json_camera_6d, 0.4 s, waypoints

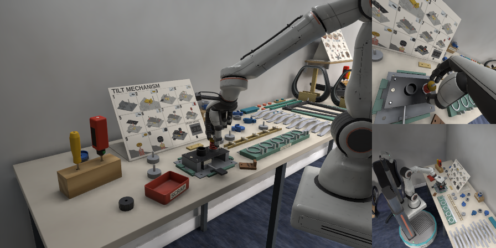R 113 58 1049, 1 94 33, -15 -33 93, 47, tips 21 32 177, 34 100 178, 9 100 178, -14 58 91, -31 56 82. Base. Camera 476, 1 -95 -31
{"arm": {"position": [0.113, 0.058, 1.049], "rotation": [-0.989, 0.055, -0.140, -0.150, -0.328, 0.933], "gripper": 0.047, "thumb": [0.021, 0.032, 0.177], "index": [0.034, 0.100, 0.178], "middle": [0.009, 0.100, 0.178], "ring": [-0.014, 0.058, 0.091], "little": [-0.031, 0.056, 0.082]}, "base": [0.000, 0.000, 0.000]}

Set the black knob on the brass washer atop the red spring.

{"arm": {"position": [0.112, 0.042, 1.044], "rotation": [-0.989, 0.056, -0.139, -0.150, -0.327, 0.933], "gripper": 0.047, "thumb": [0.021, 0.032, 0.177], "index": [0.034, 0.100, 0.178], "middle": [0.009, 0.100, 0.178], "ring": [-0.014, 0.057, 0.094], "little": [-0.030, 0.056, 0.084]}, "base": [0.000, 0.000, 0.000]}
